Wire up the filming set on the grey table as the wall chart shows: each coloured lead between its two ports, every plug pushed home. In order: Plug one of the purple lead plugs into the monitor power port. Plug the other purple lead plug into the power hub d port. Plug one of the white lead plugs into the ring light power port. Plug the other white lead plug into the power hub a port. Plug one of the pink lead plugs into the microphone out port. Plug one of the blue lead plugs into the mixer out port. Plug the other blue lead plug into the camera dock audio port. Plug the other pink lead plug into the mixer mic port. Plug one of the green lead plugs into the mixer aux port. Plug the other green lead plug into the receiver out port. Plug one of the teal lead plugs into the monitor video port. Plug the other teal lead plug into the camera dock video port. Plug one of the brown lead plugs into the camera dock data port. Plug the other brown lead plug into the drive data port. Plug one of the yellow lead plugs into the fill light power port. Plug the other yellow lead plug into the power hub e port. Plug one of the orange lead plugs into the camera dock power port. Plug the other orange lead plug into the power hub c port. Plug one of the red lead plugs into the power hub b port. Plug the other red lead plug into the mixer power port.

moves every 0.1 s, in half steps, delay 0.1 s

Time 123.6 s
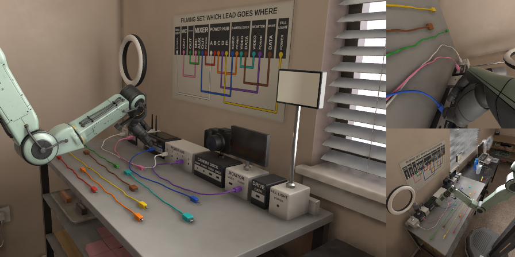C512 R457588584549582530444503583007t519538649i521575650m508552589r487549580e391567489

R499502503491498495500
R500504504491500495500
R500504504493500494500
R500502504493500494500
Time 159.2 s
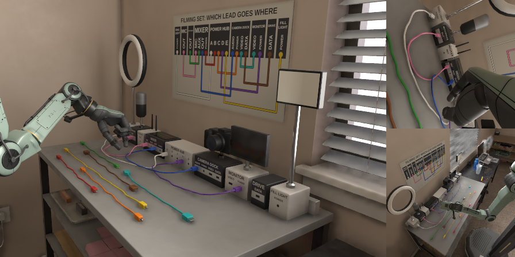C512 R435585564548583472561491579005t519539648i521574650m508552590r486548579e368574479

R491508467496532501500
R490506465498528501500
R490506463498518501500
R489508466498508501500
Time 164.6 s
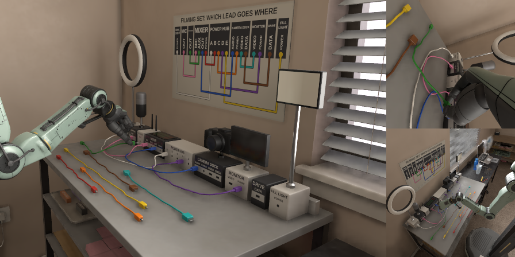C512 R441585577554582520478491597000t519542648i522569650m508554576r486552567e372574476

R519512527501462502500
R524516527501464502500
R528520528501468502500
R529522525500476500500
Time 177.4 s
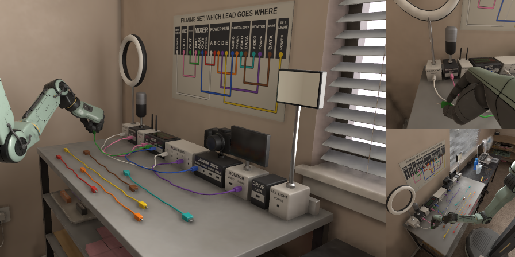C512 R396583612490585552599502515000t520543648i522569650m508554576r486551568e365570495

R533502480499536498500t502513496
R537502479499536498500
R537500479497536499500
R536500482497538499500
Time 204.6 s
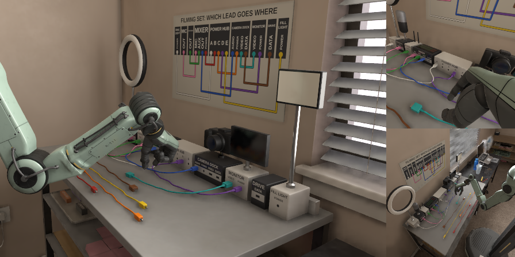C512 R470586514467590529569502573011t519534649i521577650m508552589r487548580e397579465

R453508517507514508500
R458508514504506505500
R478504509
R494502502
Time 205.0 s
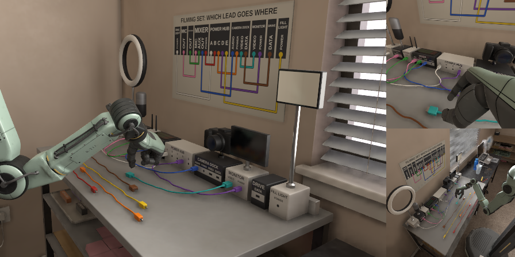C512 R459587518465586538577503564011t519534649i521577650m508552589r487548580e385583465

hold
hold
R491510510500502500500
R480522521
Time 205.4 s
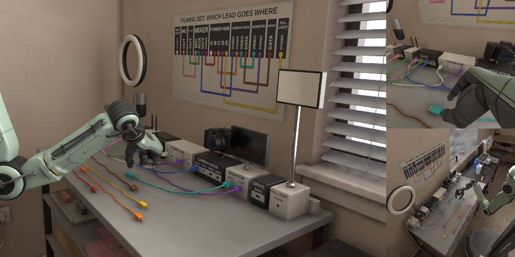C512 R459588519464585538577503564011t519534649i521577650m508552589r487548580e384583465

R477528524
R479528523500502500500
R485528517
R494526507
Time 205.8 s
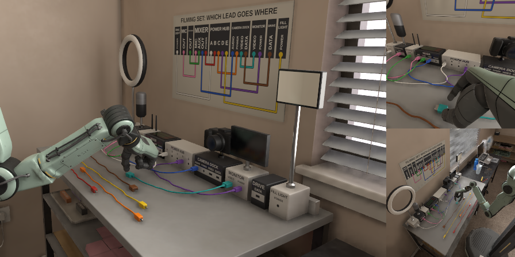C512 R454593524465585539577503563011t519534649i521577650m508552589r487548580e378584465

R498522501
R500518500
hold
hold
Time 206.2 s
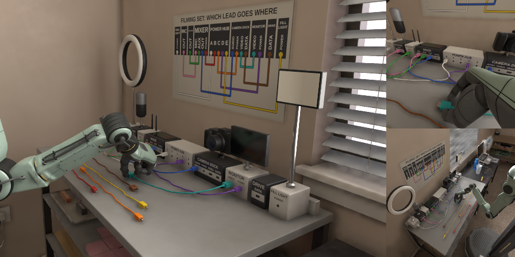C512 R453598524465585539578503563011t519534649i521577650m508552589r487548580e375584465

Ri499501500
hold
Rt500502500i500498500
Rt500505500i500495500
Ri501494500
Rt500505500i501494500
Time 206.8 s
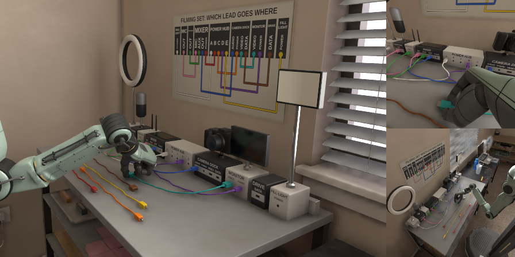C512 R453599524465585539578503563007t519537649i521575651m508552589r487548580e375584465

Rt501502499i501496499
Rt501508498i501492497m500500498r500500498
Rt501512496i502488495m500500496r500500496
Rt501508498i501493498
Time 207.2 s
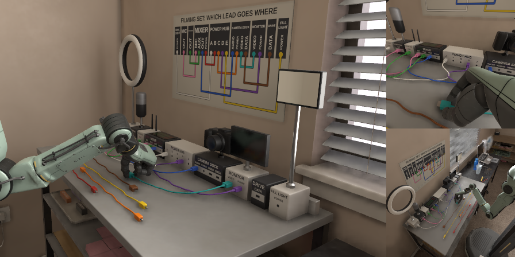C512 R453599524465585539578503563005t520538649i521572650m508552587r487548578e375584465

Rt500506499i500495499m500500496r500500496
Rm500500496r500500497
Ri501494498m500500496r500500497
Rt501506498m500500496r500501497
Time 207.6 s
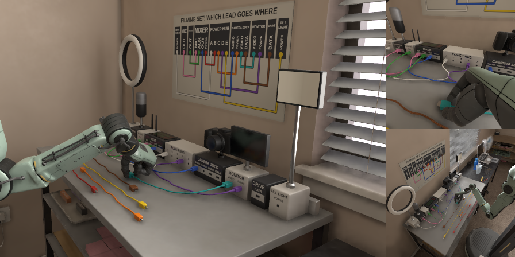C512 R453599524465585539578503563006t519538649i521573650m508553583r487549574e375584465

hold
R500498500m500501497r500501497
R500486500
R502472499500502500500
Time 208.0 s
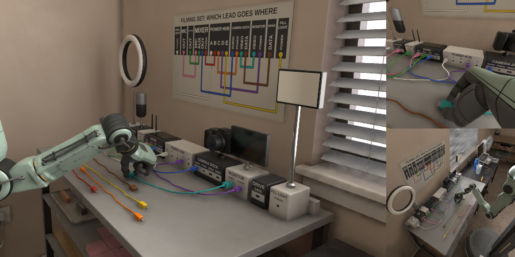C512 R453598524465585539578503563006t520538648i521573650m508553579r487550570e375584465

R511460496500508500500
R520452490500516500500
R526454485500524500500
R530464484500532500500t501507498r500501500
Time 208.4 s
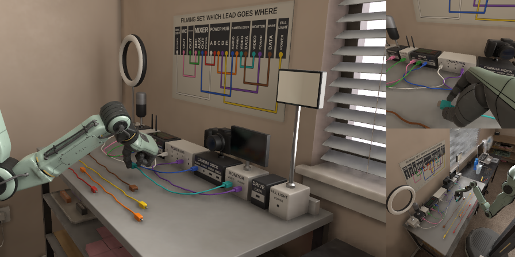C512 R457589523469585542583503556006t520538648i521573650m508554578r487550569e378584465

R531474481500534500500t501508498i501493498m500500499r500502499
R532482479500534500500t501510498i501491498m500500498
R536490477500536500500t501511497i501489497r500501498
R536496477500536500500t501509498i501491498
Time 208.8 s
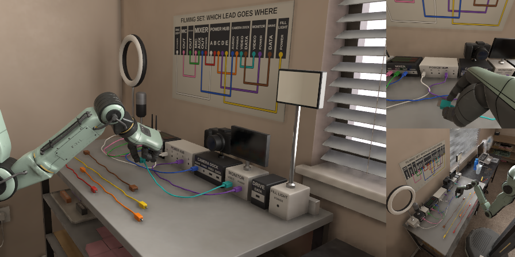C512 R464583519481585549595503532006t520539648i521573650m509554577r487552569e378584465

R534500478500536500500t501510497i502489497
R532500479500536500500t501512497i502488496
R534500478497534499500t501513496i502486495
R536500477497534499500
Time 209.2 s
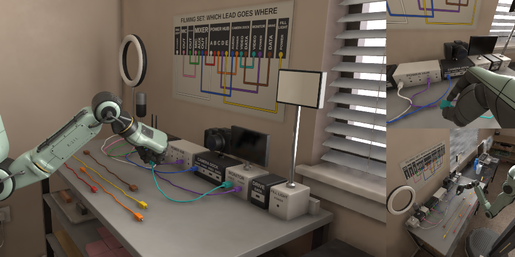C512 R474583513496585552600504502005t520539648i521572650m509554576r487552567e376584465

R537500479499536498500i502487496
R537502479500536500500
R536502482500536500500
R535502484499536498500
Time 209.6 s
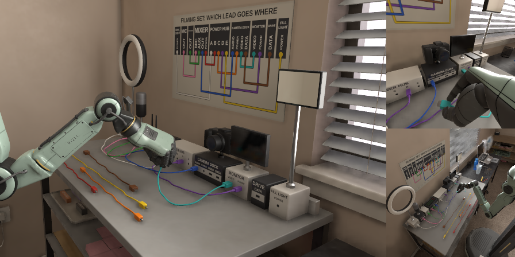C512 R482583509508585552597504477005t520539648i521572650m509554576r487552567e377584465

R532502487497536499500
R530502490498536501500
R532502494500536500500
R531504496500534500500
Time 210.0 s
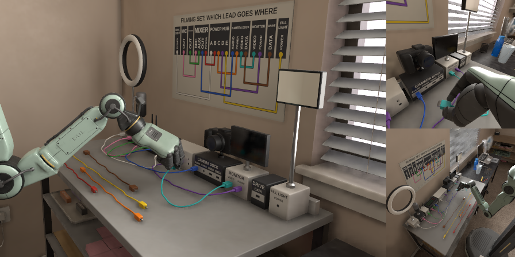C512 R490584506522585547587504451005t520539648i521572650m509554576r487552567e380584468

R532504498498534501500
R532506500497536499500
R537510507499536498500
R541514512500534500500
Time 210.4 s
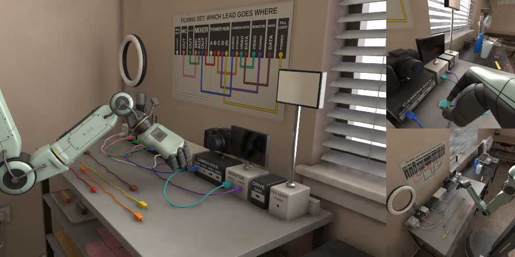C512 R499585505536585538569504427005t520539648i521572650m509554576r487552567e387582473

R543518517500532500500
R542524520498528501500
R537524522498518501500
R528522521
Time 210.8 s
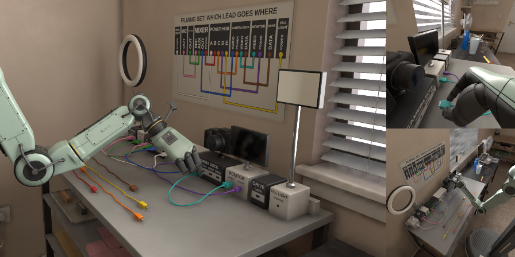C512 R507590508542586530553504415005t520539648i521572650m509554576r487552567e394579478

R516512513
hold
R499500498t501511497i502489497m500500499
Rt501507498i501493498
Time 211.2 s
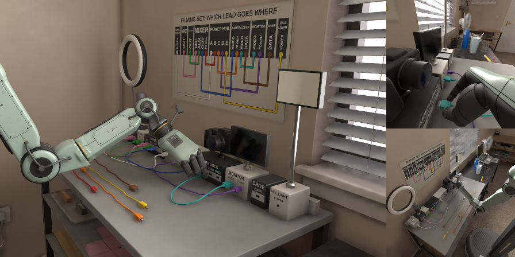C512 R511592511543586529552503415005t520539648i521572650m509554576r487552567e397577481

Rt501505499i501495499
Ri501494498m500500501r500500501
Rt500509498i501491497
Rt501511497i502489497
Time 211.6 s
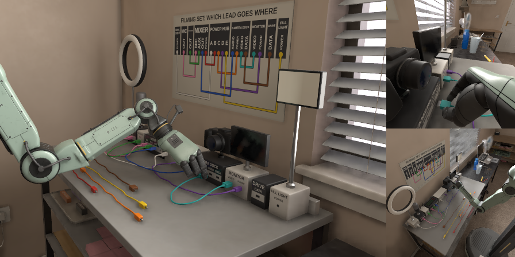C512 R510592510543586530552503415006t520538649i521572650m509554576r487552568e397577481

Rt501513497i502489497
Rr500500499
Ri501488496m500500499
hold
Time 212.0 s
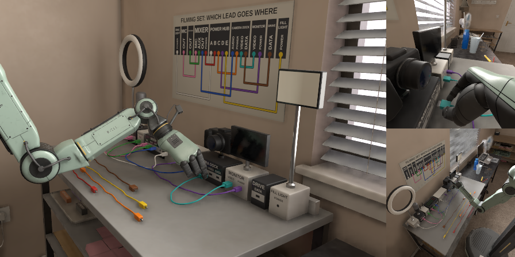C512 R510592510543586530552503415005t520539649i522573650m509554577r487552568e397577481

hold
R504500505
R511500511501502497500
R513500512
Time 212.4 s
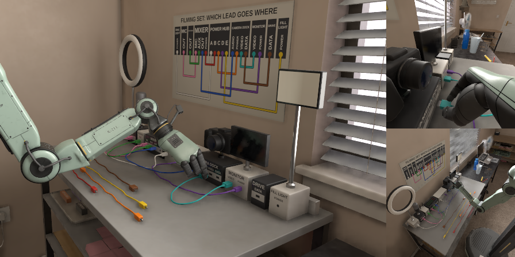C512 R512592512543585530552503414005t520539649i521572650m509554576r487552567e397577481

R511500511
R509500507
R509498507500498500500t502513496i502487496
Rt503516495i503484495
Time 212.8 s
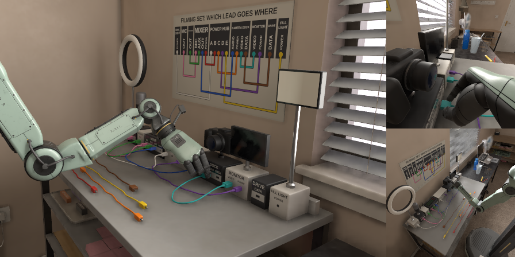C512 R513592513543585529552503414005t518539649i521573650m509554576r487552567e399576482

Rt504518494i503482494
R504502505t505520493i504479492
Rt506522492i504476491
Rt506527490i505472488
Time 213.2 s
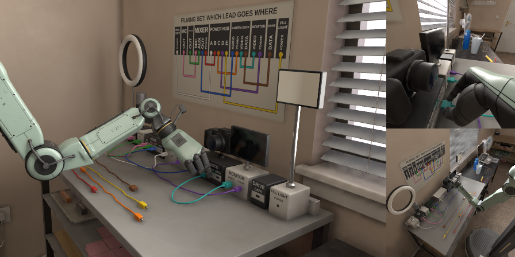C512 R514592513543585529552503415004t518540648i522573650m509554576r487552567e399576482

R505502507500504500500t507529489i505470487
R503504507500508500500
R504504509500508500500
R504504509500508500500
